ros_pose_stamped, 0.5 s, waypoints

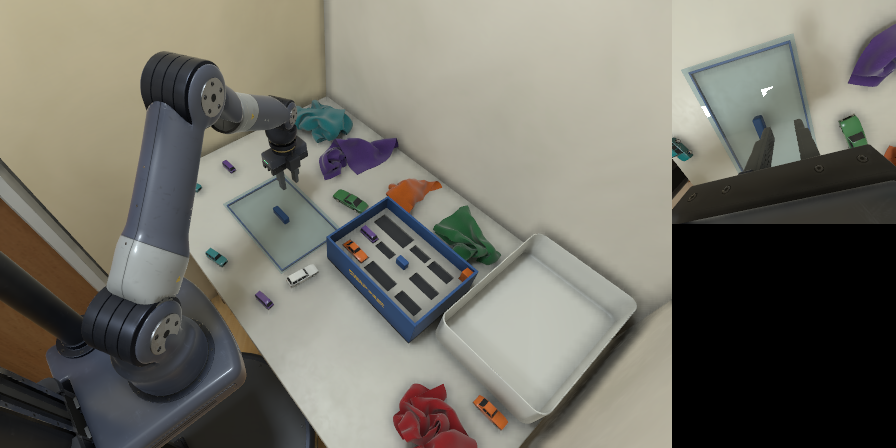R 517 264 901, 0 -1 -100, 100 3 0, 31. Base. Camera 150 -399 1690, 38 47 -80, 78 -63 -1
pose: {position: {x: 0.5165, y: 0.2637, z: 0.9013}, orientation: {x: 0.698, y: 0.716, z: -0.004, w: 0.003}}
gripper: {position: 0.0313}
base: {forward: 0.0000, left: 0.0000, turn_left: 0.000}

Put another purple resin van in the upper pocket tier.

pose: {position: {x: 0.4657, y: 0.4532, z: 0.8930}, orientation: {x: 0.688, y: 0.726, z: -0.001, w: 0.001}}
base: {forward: 0.0000, left: 0.0001, turn_left: 0.000}
